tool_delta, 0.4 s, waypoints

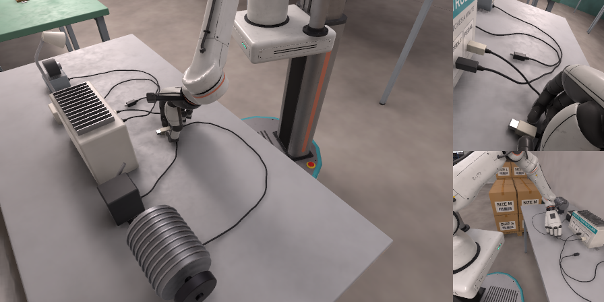R -179 599 665, -25 97 -7, -37 -2 93, 11, tips 25 44 154, 25 90 156, 9 62 105, -14 57 94, -30 55 84. Base. Camera 1457, 0 71 70, 100 0 0

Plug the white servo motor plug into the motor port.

R500500500500500500492t500505500i501492500m500499501r500500499l500500500 B499501500
